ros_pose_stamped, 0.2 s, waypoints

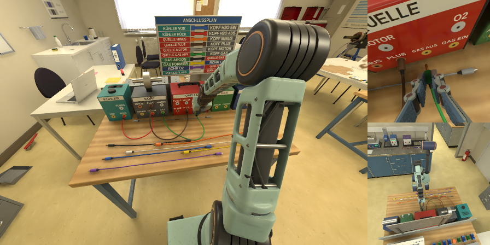R 636 -60 58, 55 0 -84, 0 -100 0, 13. Base. Head -9 41. Camera 3 122 547, 74 -11 -66, -15 -99 0
pose: {position: {x: 0.6363, y: -0.0599, z: 0.0579}, orientation: {x: 0.958, y: -0.001, z: 0.286, w: 0.001}}
gripper: {position: 0.0134}
base: {forward: 0.0000, left: 0.0000, turn_left: 0.000}
head: {pan: -0.151, tilt: 0.720}

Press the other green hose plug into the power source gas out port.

pose: {position: {x: 0.6377, y: -0.0606, z: 0.0580}, orientation: {x: 0.958, y: -0.001, z: 0.286, w: 0.001}}
gripper: {position: 0.0000}
head: {pan: -0.148, tilt: 0.720}
